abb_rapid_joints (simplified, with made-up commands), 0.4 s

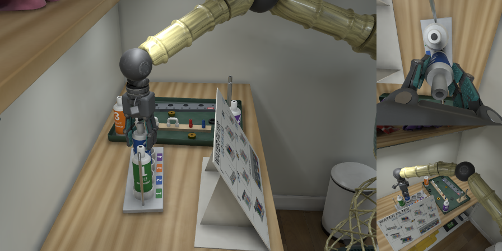R joints 113 4 48 60 -47 -72 -30, 930 42 966, -1 0 -100, 94 -34 0, 50. Torso joints 596. Base. Camera 815 1047 1557, -2 -88 -48, -100 2 0
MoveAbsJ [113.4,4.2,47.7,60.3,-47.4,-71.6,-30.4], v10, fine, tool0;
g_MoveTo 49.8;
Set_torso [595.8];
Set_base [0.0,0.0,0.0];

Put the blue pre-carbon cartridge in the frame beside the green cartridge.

MoveAbsJ [112.7,4.2,46.8,61.3,-47.9,-69.4,-29.9], v60, fine, tool0;
g_MoveTo 40.0;
Set_base [-0.2,0.0,0.0];
